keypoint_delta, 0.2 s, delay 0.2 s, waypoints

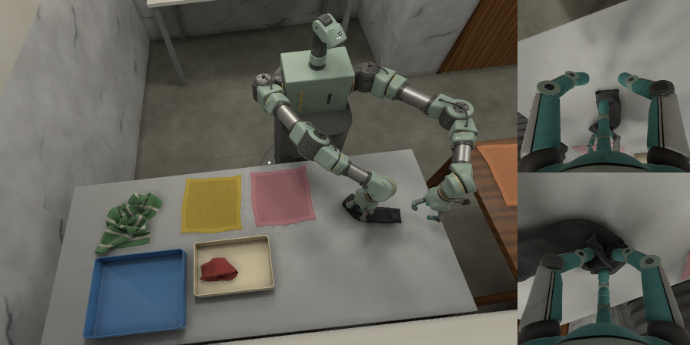R 346 1194 481, -12 98 14, -64 -19 74, 30, tips 0 -24 146, 19 11 146, -19 11 146. L 595 1147 437, -5 100 1, 34 3 -94, 50, tips 0 33 146, 29 -16 146, -29 -16 147. Base. Camera 2029, -5 88 48, 100 5 0

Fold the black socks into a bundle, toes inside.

R501500500502500497497498504t500502499i498499498m502499498 L499500501503500495501500504t500500500i500500500m500500500 B499500500
